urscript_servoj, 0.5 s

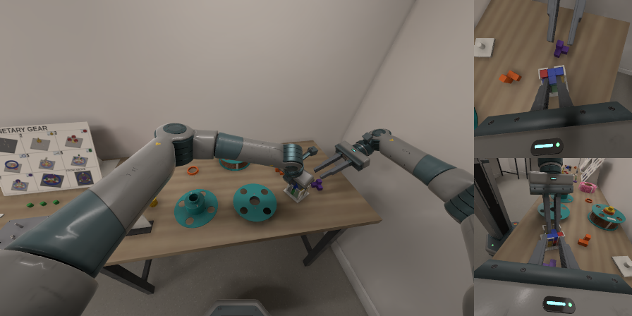R joints 65 54 -67 62 -45 96 -100, 605 -356 111, -23 84 -50, 96 26 0, 30. L joints 85 -5 -99 89 -117 59 48, 580 -269 62, 29 -40 -87, -81 -59 0, 19. Torso joints 675. Base. Head 0 41. Camera 140 -3 607, 75 0 -66, 0 -100 0
servoj([1.1300, 0.9474, -1.1769, 1.0828, -0.7784, 1.6718, -1.7367]) # right
rq_move(196) # right
servoj([1.4777, -0.0862, -1.7347, 1.5455, -2.0504, 1.0364, 0.8395]) # left
rq_move(218) # left
set_torso([0.675])
set_base([0.000, 0.000, 0.0000])
set_head([0.0011, 0.7207])

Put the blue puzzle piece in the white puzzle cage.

servoj([1.4775, -0.0854, -1.7340, 1.5468, -2.0510, 1.0363, 0.8400]) # left
rq_move(188) # left
set_base([0.000, 0.000, -0.0002])
set_head([-0.0007, 0.7205])
